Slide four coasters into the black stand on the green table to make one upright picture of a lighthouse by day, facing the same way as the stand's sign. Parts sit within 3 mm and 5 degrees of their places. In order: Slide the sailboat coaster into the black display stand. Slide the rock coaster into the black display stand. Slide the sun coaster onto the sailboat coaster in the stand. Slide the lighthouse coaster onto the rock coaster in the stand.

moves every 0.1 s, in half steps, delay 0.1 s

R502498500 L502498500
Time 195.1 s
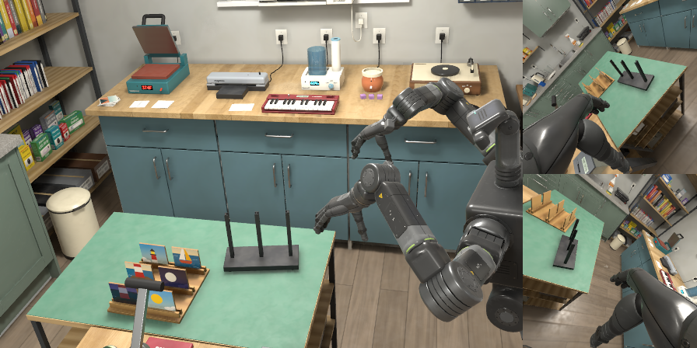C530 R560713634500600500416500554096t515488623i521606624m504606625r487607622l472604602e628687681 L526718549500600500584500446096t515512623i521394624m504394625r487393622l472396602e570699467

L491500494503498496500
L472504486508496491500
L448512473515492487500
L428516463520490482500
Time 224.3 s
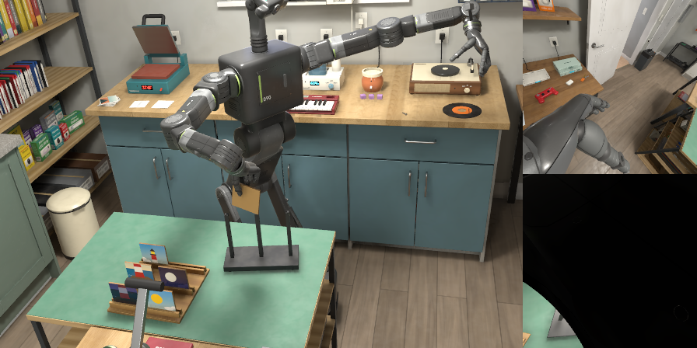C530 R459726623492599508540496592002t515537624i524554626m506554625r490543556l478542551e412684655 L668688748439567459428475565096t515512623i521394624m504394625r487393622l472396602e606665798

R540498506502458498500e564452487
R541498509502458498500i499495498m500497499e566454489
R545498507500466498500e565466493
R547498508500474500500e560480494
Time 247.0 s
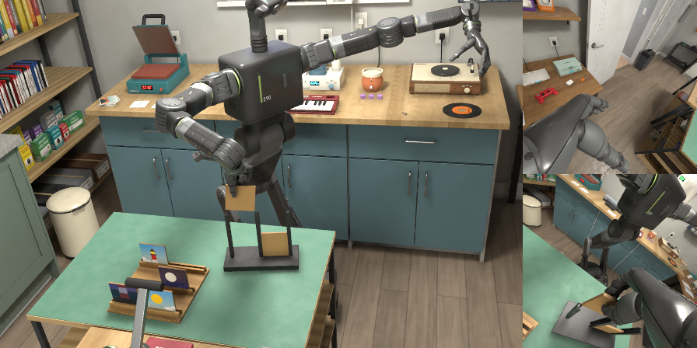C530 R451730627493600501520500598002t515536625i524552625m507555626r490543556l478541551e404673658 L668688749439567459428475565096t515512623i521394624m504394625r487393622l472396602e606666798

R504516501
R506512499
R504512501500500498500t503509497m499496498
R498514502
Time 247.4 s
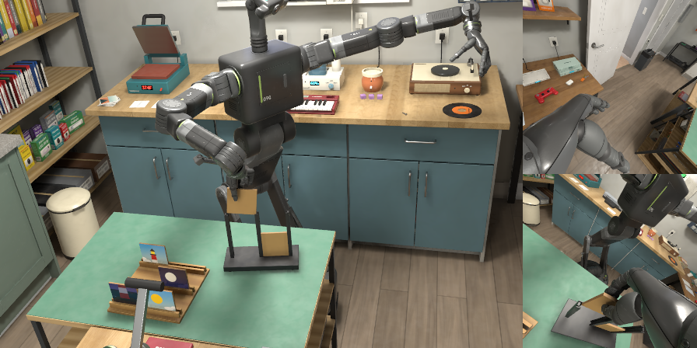C530 R452733627493600501520500598002t515537625i524552625m506555626r490543556l478541551e405674658 L668688748439567459429475565096t515512623i521394624m504394625r487393622l472396602e606666798

R491518502499500494500
R487516501498500491500
R489510502
hold
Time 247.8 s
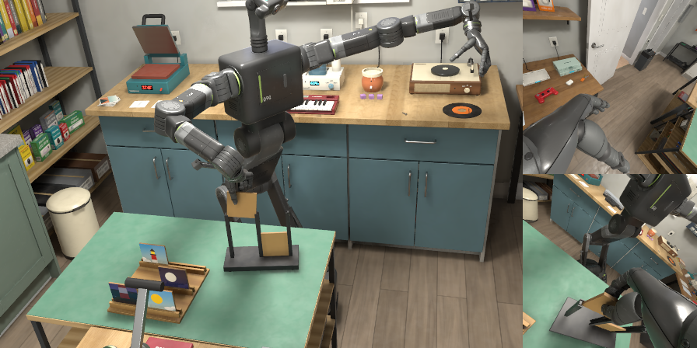C530 R451737627497600501520500598002t515537624i524552625m506555625r490543556l478541551e403676659 L668688748439567459428475565096t515512623i521394624m504394625r487393622l472396602e606666798

R498500500500500498500
hold
hold
hold
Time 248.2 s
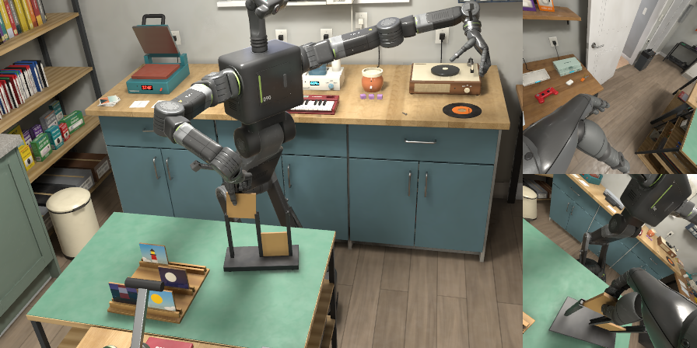C530 R451737627497600501520500598002t515537624i524552625m506555625r490543556l478541551e403676659 L668688748439567459428475565096t515512623i521394624m504394625r487393622l472396602e606666798

R493510503499500494500e493498503
R489526502500500490500
R487546501500500488500
R490560500500500490500
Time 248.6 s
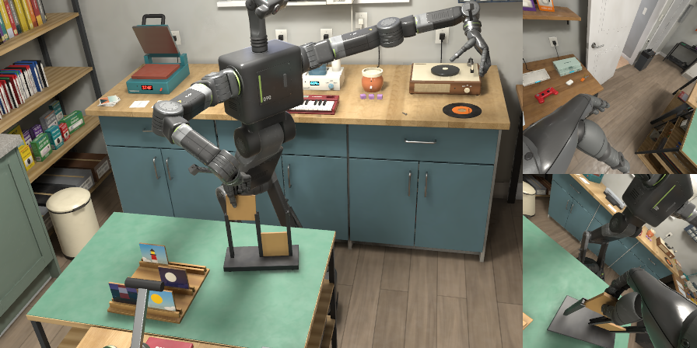C530 R450742627502600501520499598002t515536624i524552625m506555625r490543556l478541551e401677659 L668688748439567459428475565096t515512623i521394624m504394625r487393622l472396602e606665798

R494576501501498496500
R498586502502498502500
R500592500501496506500e533530487
R500590500501498506500e538532485
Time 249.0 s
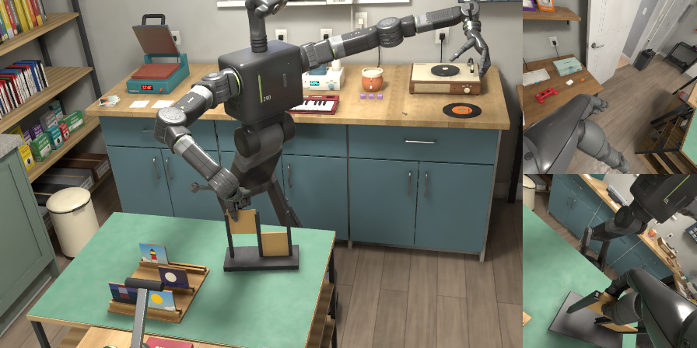C530 R450758627502600502518498598002t515537624i524552625m506555625r490543556l478541551e405683658 L668688748439567459428475565096t515512623i521394624m504394625r487393622l472396602e606665798

R500586500499498504500e533532490
R498576502e526534493
R498562502e522530494
R498544502
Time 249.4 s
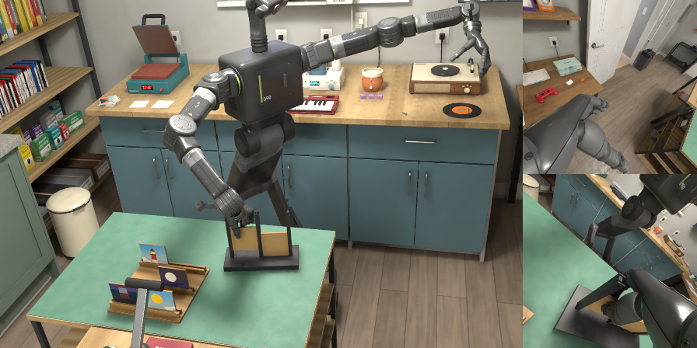C530 R449773627500600502517498598002t516537624i524552625m506555625r490543556l478541551e411690656 L668688748439567459428475565096t515512623i521394624m504394625r487393622l472396602e606665798

R498526502
R498512500
hold
R500500502
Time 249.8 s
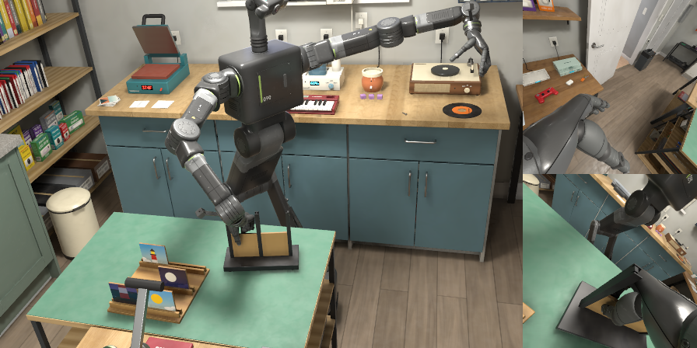C530 R449777627500600502517498598002t516537624i524552625m506555625r490543556l478541551e412692656 L668688748439567459428475565096t515512623i521394624m504394625r487393622l472396602e606665798

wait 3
R498500500t501504499i499497499m500498499
Rt499500500i500499500m500499500
Rt500499500i500501500m500501500
Rt500498500i500502500m500502500
Rt501498500i500503500m500503500
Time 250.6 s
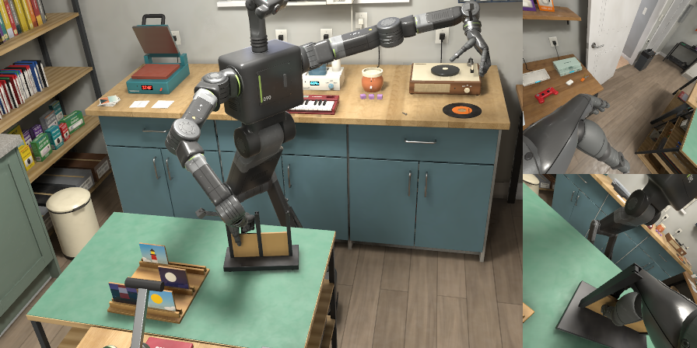C530 R450777627501600502517498598004t515535625i524553625m506555625r490543556l478541551e412692656 L668688748439567459428475565096t515512623i521394624m504394625r487393622l472396602e606665798

R498498502t501497500i500503500m500503500
Rt500493500i500510500m500508500r500499502l500500502
Rt499492500i500512500m500510500r500498506l500499503
Rt499495500r500499505l501498506
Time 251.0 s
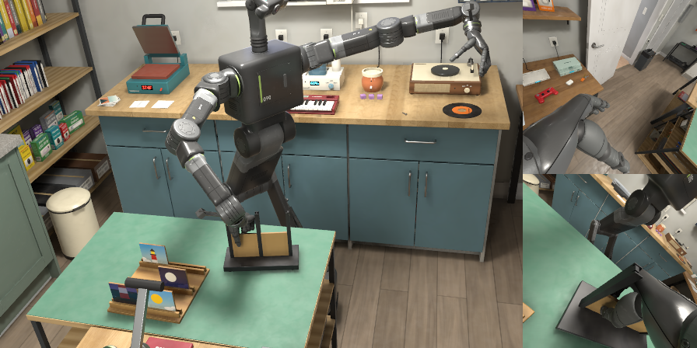C530 R450777627500600502517498598016t516530625i524560625m506562625r490542557l478541552e412692656 L668688748439567459429475565096t515512623i521394624m504394625r487393622l472396602e606665798

Rr500499503
Rr500500502l500500503
Rr500500502l500500502
Rr500500502l500500502
R498494502r500500502
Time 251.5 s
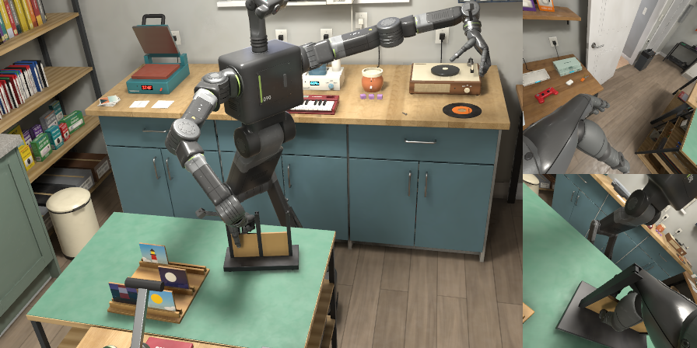C530 R450777627500600502517498598026t515526625i524568625m506568625r490541563l478540558e412692656 L668688748439567459428475565096t515512623i521394624m504394625r487393622l472396602e606665798

R498488502r500500502
R498476500
R498462500r500499501
R498444500r500499501
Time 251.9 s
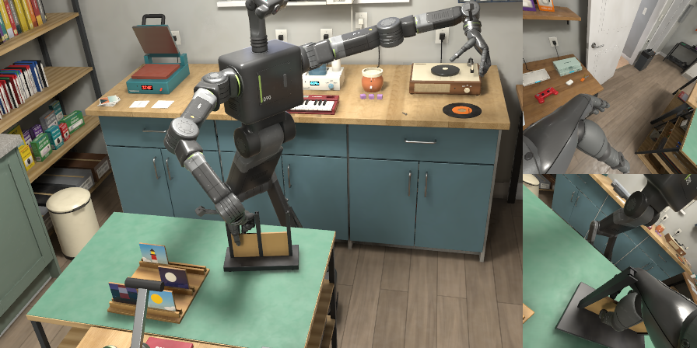C530 R450773627501600502517498598026t515526625i524568625m506568625r490541565l478540559e410690656 L668688748439567459429475565096t515512623i521394624m504394625r487393622l472396602e606665798

R498418502e476460505
R498396502e472450508
R498382502e473450511
R496384501e475458511
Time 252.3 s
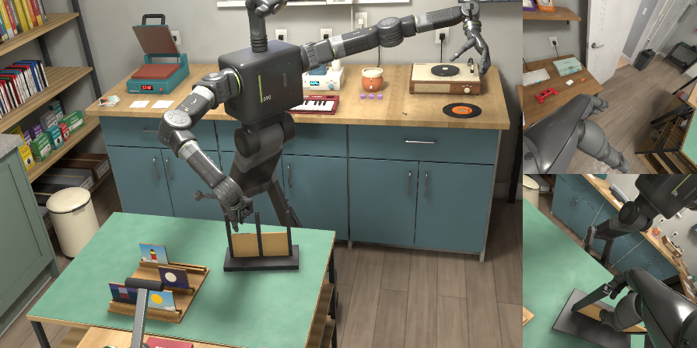C530 R449755627501600501517499598026t515526625i524568625m506568625r490540566l478540559e405682658 L668688748439567459428475565096t515512623i521394624m504394625r487393622l472396602e606665798

R493402494502502502500e486466509
R486428489502510502500
R481454482502522502500
R474470476500534500500
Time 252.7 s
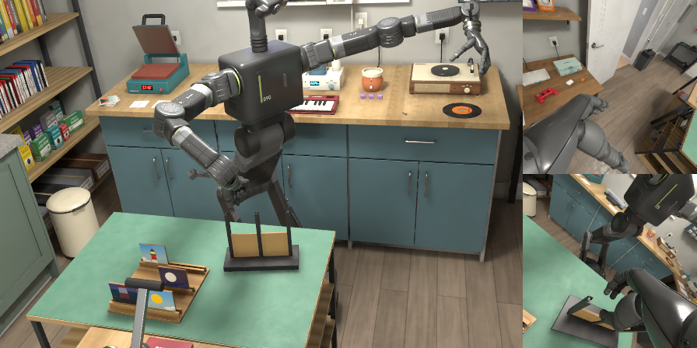C530 R448740625500600502524498597026t515526625i524568625m506568625r490540566l478540559e402677659 L668688748439567459429475565096t515512623i521394624m504394625r487393622l472396602e606666798

R471484473500540500500
R469490473500544500500
R471496473500544500500
R471500472500544500500
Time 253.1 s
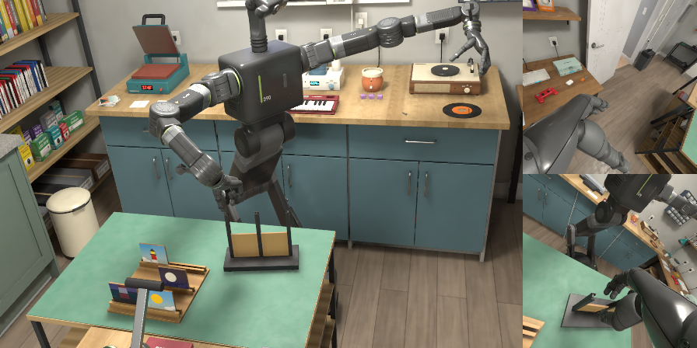C530 R442738619500600502553498585026t515526625i524568625m506568625r490540566l478540559e398678661 L668688748439567459428475565096t515512623i521394624m504394625r487393622l472396602e606665798

R473500472500542500500e484500509
R471502473500542500500e481496512
R471502473498542500500e480500510
R472504476498542500500
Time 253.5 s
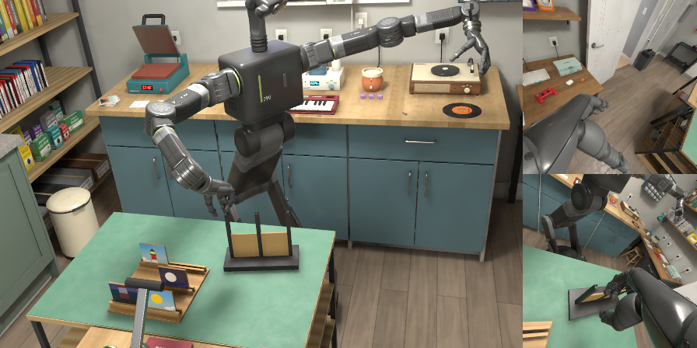C530 R437739614500600502572498569026t515526625i524568625m506568625r490540566l478540559e394678663 L668688748439567459428475565096t515512623i521394624m504394625r487393622l472396602e606666798

R473502474500542500500
R472504476500542500500
R473506474500542502500
R474506476500542502500
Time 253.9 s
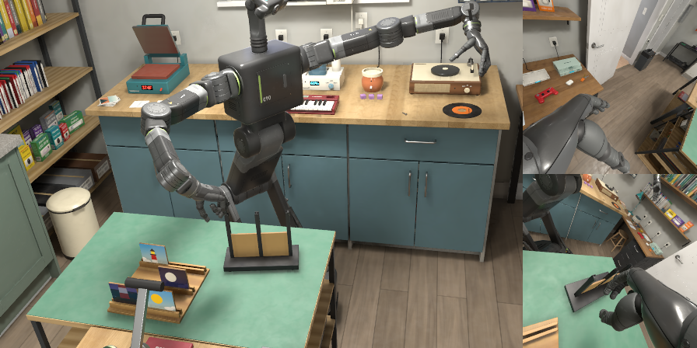C530 R432740609501600502589499546026t515526625i524568625m506568625r490540566l478540559e390679665 L668688748439567459428475565096t515512623i521394624m504394625r487393622l472396602e606666797

R474506476500542500500
R474508476498542500500
R476510477498542500500
R476510477498542500500
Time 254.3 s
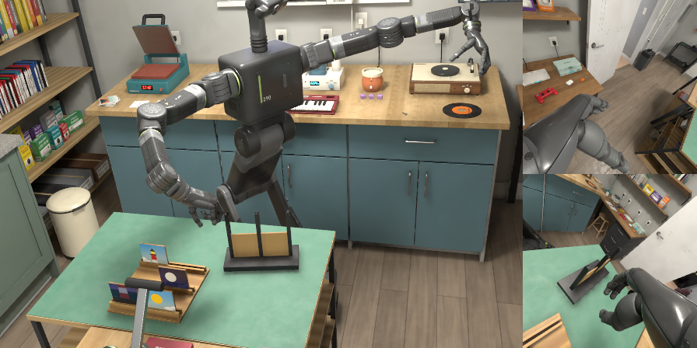C530 R428741604501600501598499519026t515526625i524568625m506568625r490540566l478540559e386681668 L668688748439567459428475565096t515512623i521394624m504394625r487393622l472396602e606666797

R474508476500542500500
R474508476500542500500
R476510479500542500500e485498515
R476510479500542502500
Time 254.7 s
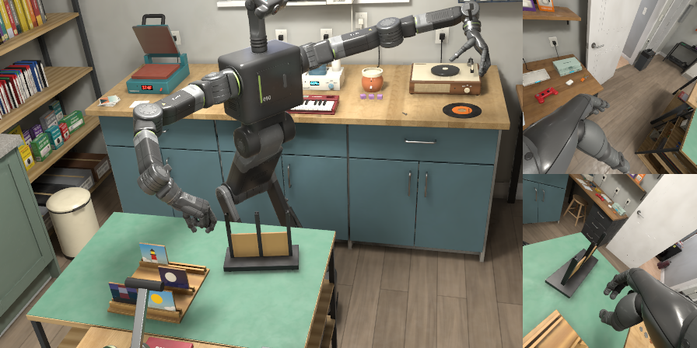C530 R423744599501600502600499491026t515526625i524568625m506568625r490540566l478540559e383681671 L668688748439567459429475565096t515512623i521394624m504394625r487393622l472396602e606666797

R476510479498542502500
R476510477498542500500
R476510477498542500500
R476510477500542500500
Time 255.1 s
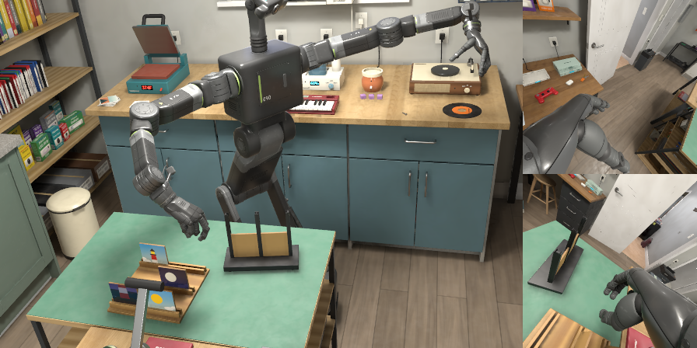C530 R419746595501600501593499464026t515526625i524568625m506568625r490540566l478540559e380682673 L668688748439567459428475565096t515512623i521394624m504394625r487393622l472396602e606665798

R476510477500542500500
R476510477500542500500
R476510477500542502500
R476512479500542502500
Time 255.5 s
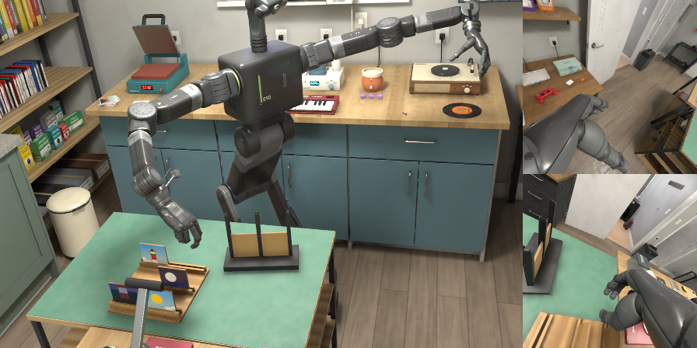C530 R414748590501600501579500439026t515526625i524568625m506568625r490540566l478540559e378682675 L668688748439567459428475565096t515512623i521394624m504394625r487393622l472396602e606665798

R476510477500542500500
R476510477500542500500
R476510477500542502500
R476512477498542502500
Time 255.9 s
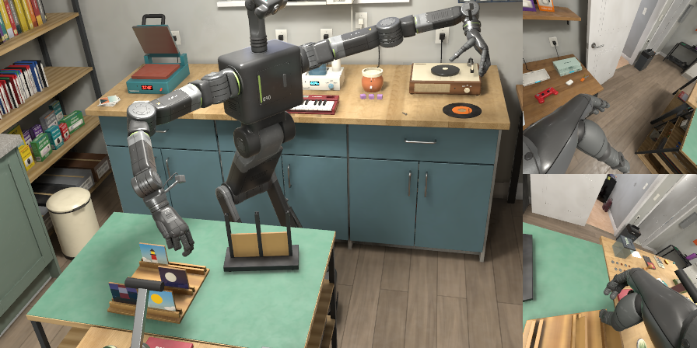C530 R409751585501600501556501417026t515526625i524568625m506568625r490540566l478540559e377683676 L667688748439567459428475565096t515512623i521394624m504394625r487393622l472396602e606665798

R476510477498542502500
R474512476500542500500
R477510475500542500500
R475510474500542500500
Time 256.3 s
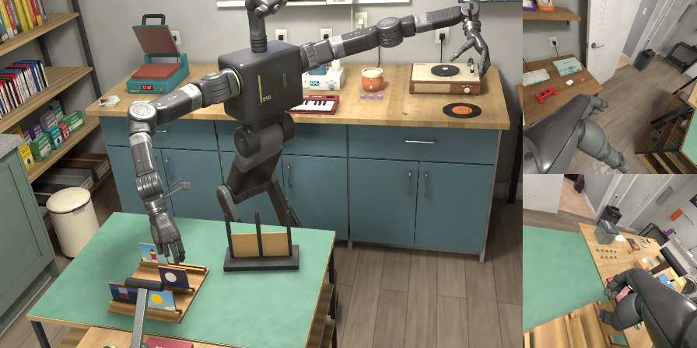C530 R405753580501600501534500406026t515526625i524568625m506568625r490540566l478540559e378683675 L667688748439567459428475565096t515512623i521394624m504394625r487393622l472396602e606665798

R475510474500542502500
R474514476500544502500
R475514474500544502500
R475516474500544500500
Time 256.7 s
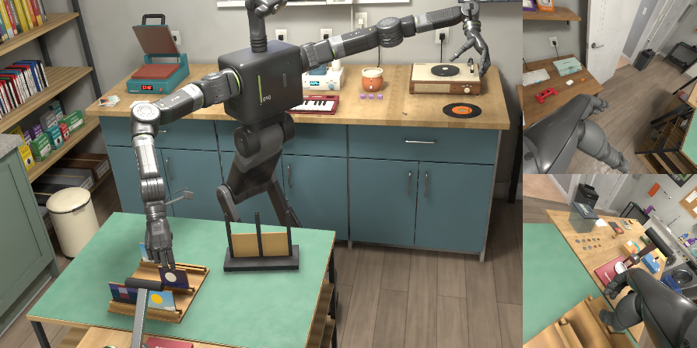C530 R400756575500600501506501400026t515526625i524568625m506568625r490540566l478540559e382682672 L668688748439567459428475565096t515512623i521394624m504394625r487393622l472396602e606665798

R475518474500542500500e529508477
R476522477500542500500e529514477 Le500500500
R478526479500540502500
R481528482500534502500
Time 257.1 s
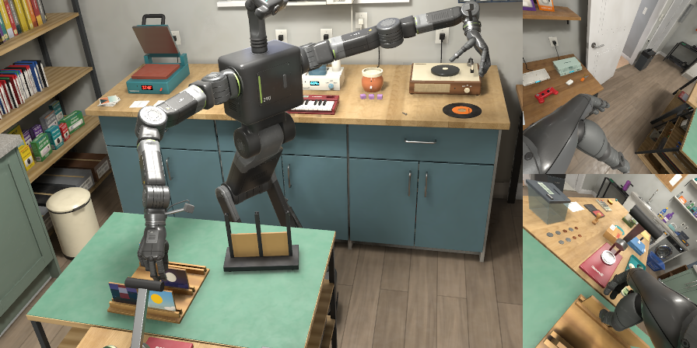C530 R395760570501600501479501402026t515526625i524568625m506568625r490540566l478540559e388684667 L667687748439568459428475565096t515512623i521394624m504394625r487393622l472396602e606665798

R484536487500522502500
R489532492
R495520497
hold
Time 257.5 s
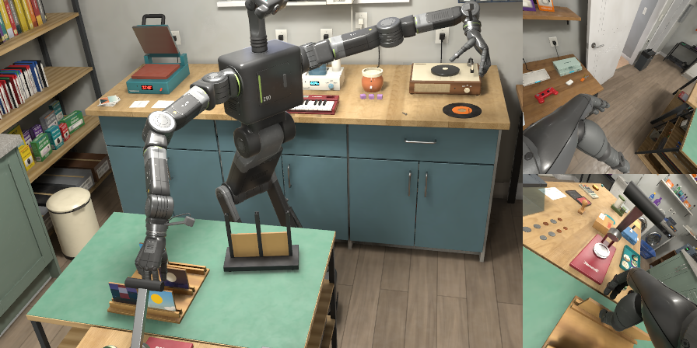C530 R393767568500600501469501405026t515526625i524568625m506568625r490540566l478540559e393688664 L668688748439567459428475565096t515512623i521394624m504394625r487393622l472396602e606665798

hold
hold
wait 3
R500498500
hold
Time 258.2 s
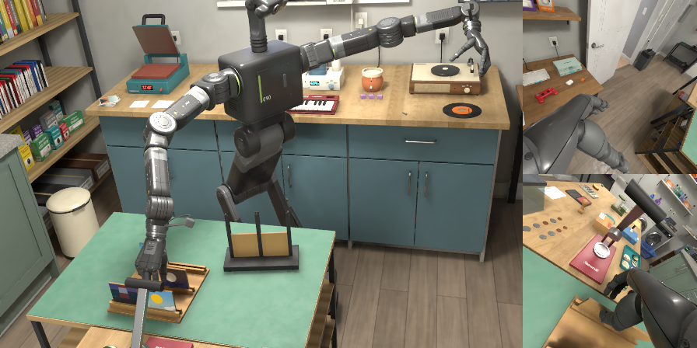C530 R393767568500600501469501405026t515526625i524568625m506568625r490540566l478540559e393688664 L668688748439567459428475565096t515512623i521394624m504394625r487393622l472396602e606665798

hold
hold
R502516502498500500500t500505500i500496500m500496500
R502538502498498500500t500506500i500495500m500495500
R500554502t500506500i500495500m500495500
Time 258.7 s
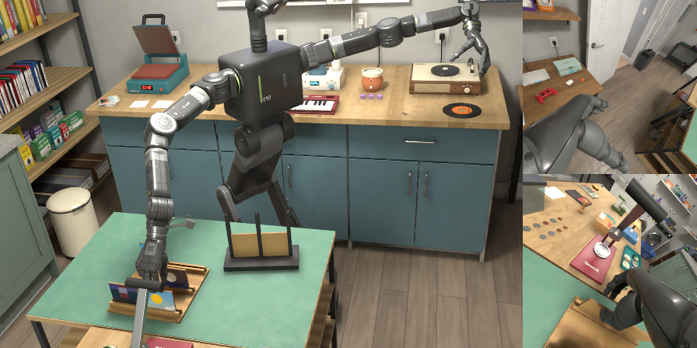C530 R394770568500600500470500405020t515530625i524565626m506565625r490540566l478540559e394689663 L668688748439567459428475565096t515512623i521394624m504394625r487393622l472396602e606665798

R498556502t500505500i500494500m500495500
R500546502t500505500i500495500m500495500
R500534502t500505500i500494500m500495500
R500516502t500505500i500494500m500495500
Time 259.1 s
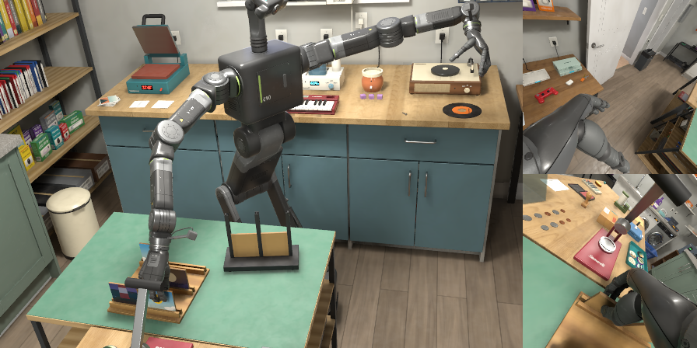C530 R394780568500600500470500404007t515536625i524558626m506558625r490540566l478540559e398696662 L668688748439568459428475565096t515512623i521394624m504394625r487393622l472396602e606665798

Rt500505500i500494500m500495500
Rt500501500i500497500m500495500
Rt500504499i499497499m500499499
Rt501509497i499496498m500498498r500500499l501500499
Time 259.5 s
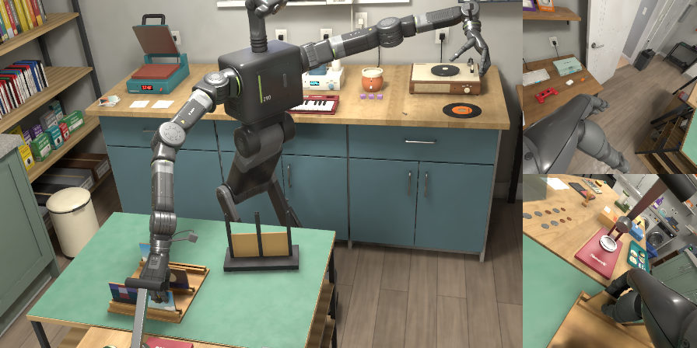C530 R394780568500600500470500405003t515536625i524555626m506555626r490540566l478540559e399696662 L668688748439567459428475565096t515512623i521394624m504394625r487393622l472396602e606665798

Rt501513496i499495498m500497498r500500497l501500497
Rm500496498
Ri498494498m500495498r500500497
R500498502t501510497r500500497l500500498
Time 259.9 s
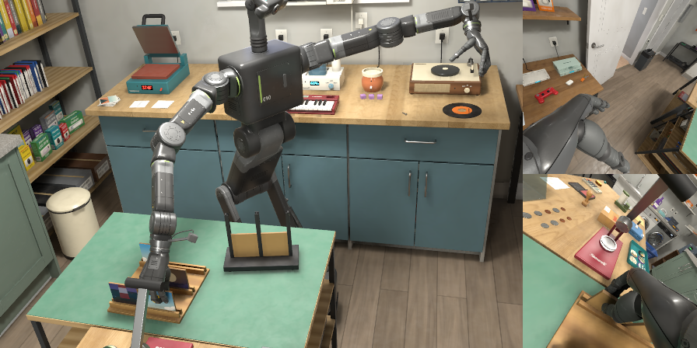C530 R394780568500600500470500405002t515538625i524555626m507555625r490540562l479540556e399696662 L668688748439567459428475565096t515512623i521394624m504394625r487393622l472396602e606665798

Rl500500498
Rr500500497l500501498
hold
Rr500501497l500501498
R500488502
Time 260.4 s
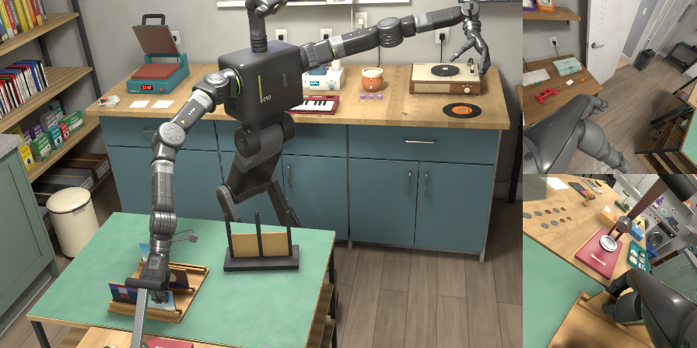C530 R394780568500600500470500405002t515538625i524555626m507555625r490540559l479541553e399696662 L668688748439567459428475565096t515512623i521394624m504394625r487393622l472396602e606665798

R500468502
R498442500i499494498r500501499l500501498
R498422502e469452510
R500420502500492500500e468454516
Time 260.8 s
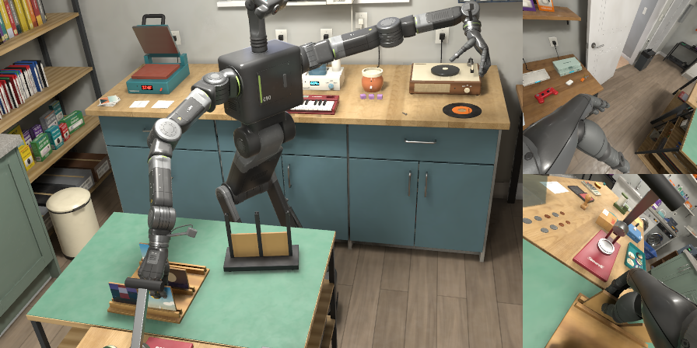C530 R394772568500600500470500405002t515538625i524555626m507555625r490541557l478542551e395690663 L668688748439567459429475565096t515512623i521394624m504394625r487393622l472396602e606665798

R500428502500476498500r499501499e468470518
R499440504502464498500e472482515
R503444505502458498500e474490517
R509446508502458498500e477492514
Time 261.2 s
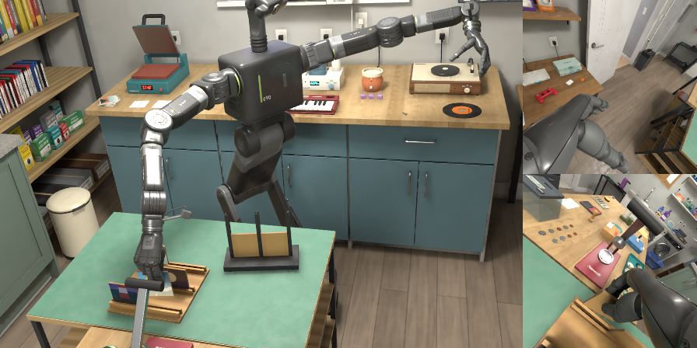C530 R394758568501600501493501400002t515538625i524555626m507555625r490542556l478542551e389685666 L668688748439567459428475565096t515512623i521394624m504394625r487393622l472396602e606665798

R512450511500458498500e479492514
R518452514500458498500
R523456517502456498500
R528460520502456498500
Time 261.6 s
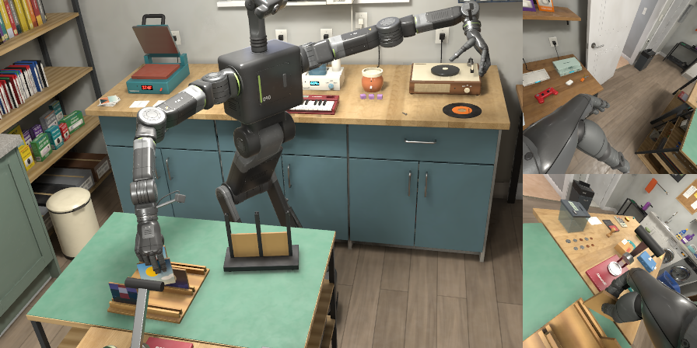C530 R397751570501600502518502402002t515538625i524555626m507555625r490542556l478542551e385684668 L667688748439567459428475565096t515512623i521394624m504394625r487393622l472396602e606665798

R530466523502456498500
R534470525503458496500
R535474526503458496500
R535478526502458498500
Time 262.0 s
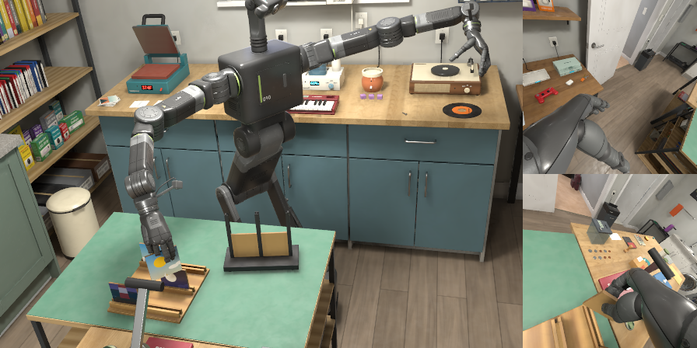C530 R404745575502600504545503411002t515538625i524555626m507555625r490542556l478542551e384684669 L668688748439567459428475565096t515512623i521394624m504394625r487393622l472396602e606665798

R535480526502456498500
R535482528502458498500
R537482526502458498500
R537482528502458498500
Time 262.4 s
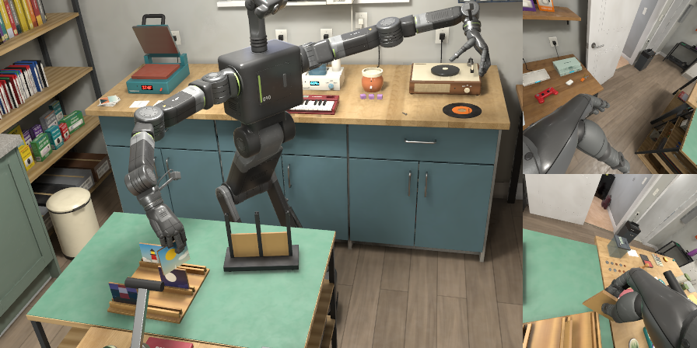C530 R411742580501600506568504427002t515538625i524555626m507555625r490542556l478542551e385684669 L668688748439567459428475565096t515512623i521394624m504394625r487393622l472396602e606665798

R535482526502458498500
R535482526502458498500
R535482526502458498500
R535482526503458496500
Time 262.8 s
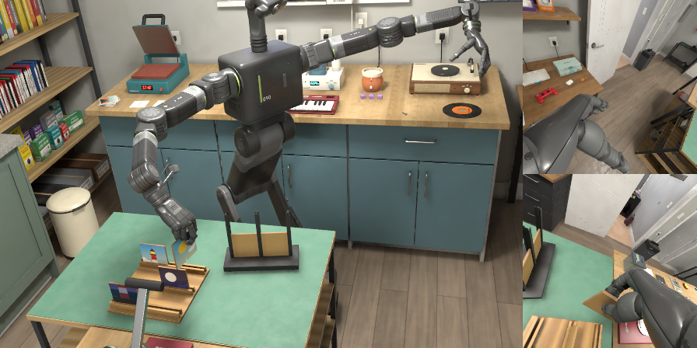C530 R418739584500600507586504449002t515538625i524555626m507555625r490542556l478542551e388683667 L668688748439567459428475565096t515512623i521394624m504394625r487393622l472396602e606665798

R535482526502458498500
R534482525502458498500e526492481
R535480526502458498500e528490481
R533480527502458498500e530494482
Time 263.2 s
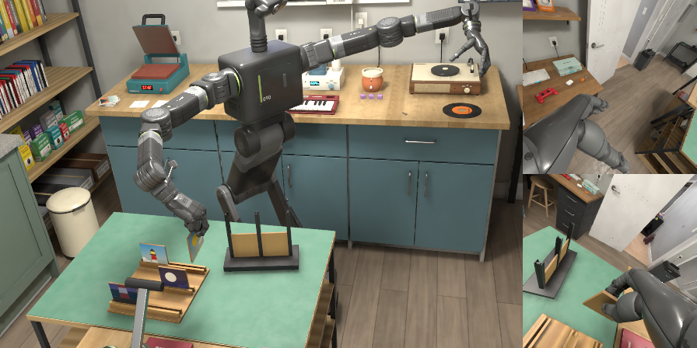C530 R425736589499600508597503475002t515538625i524555626m507555625r490542556l478542551e393682664 L668688748439567459428475565096t515512623i521394624m504394625r487393622l472396602e606665798

R535482528502456498500e530498482
R535482526502458498500e534496483
R535482526502458498500e539492481
R535482526502458498500
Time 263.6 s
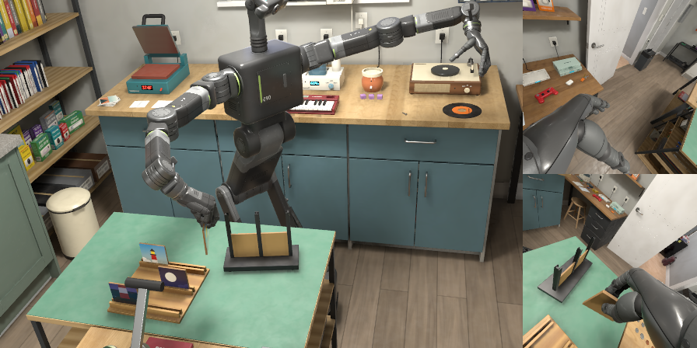C530 R432733594497600509600502504002t515538625i524555626m507555625r490542556l478542551e399682660 L668688748439567459428475565096t515512623i521394624m504394625r487393622l472396602e606665798

R535482528502458498500
R535482528502458498500
R535482528502458498500
R535482526502458498500
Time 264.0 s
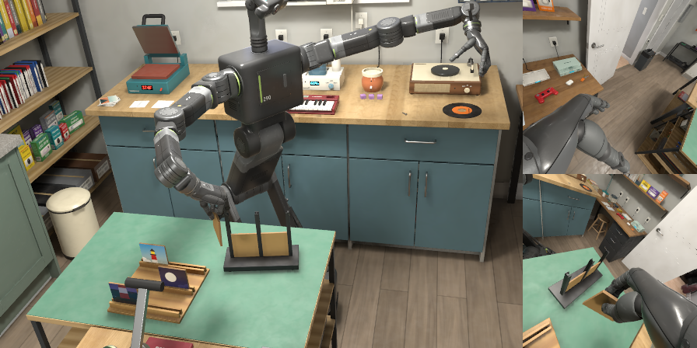C530 R440729599496599509594501535002t515538625i524555626m507555625r490542556l478542551e405681658 L668688748439567459428475565096t515512623i521394624m504394625r487393622l472396602e606665798

R535484526502458498500
R537484528502458498500i499495499r500501499
R537486528502458498500
R537488528502458498500
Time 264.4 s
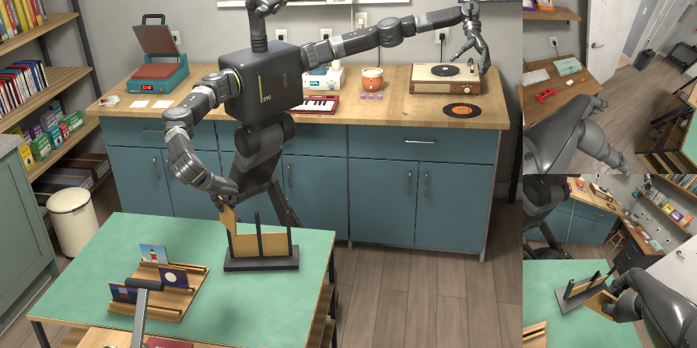C530 R446727604494599509582500557002t515538625i524555626m507555625r490543556l478542551e412680655 L668688748439567459428475565096t515512623i521394624m504394625r487393622l472396602e606665798

R537490528502458498500
R537492530502458498500
R539494531502458498500e534492493
R539498531502458498500e534492493
